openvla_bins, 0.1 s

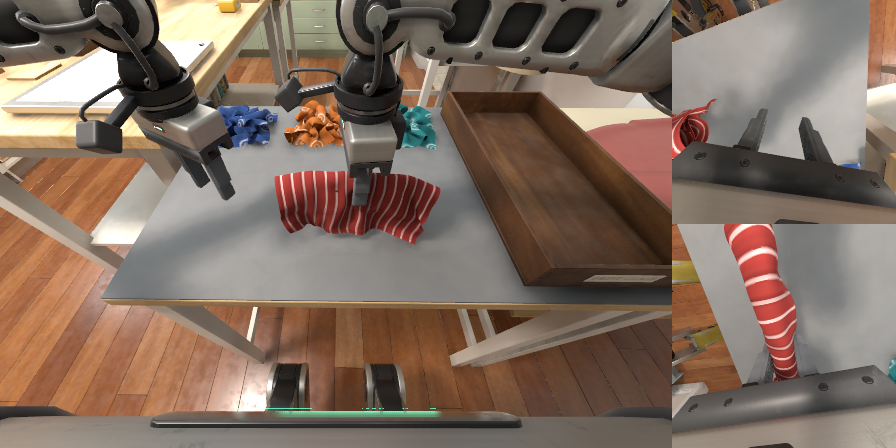R 33 -52 360, 0 61 80, -9 -79 60, 26. L -189 -61 370, 0 60 80, -87 -40 30, 45. Base. Head 0 53. Camera 352, 0 -61 -80

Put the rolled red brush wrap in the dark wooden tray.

133 121 121 128 122 120 51 128 128 128 128 128 128 104 128 128 128 128 128
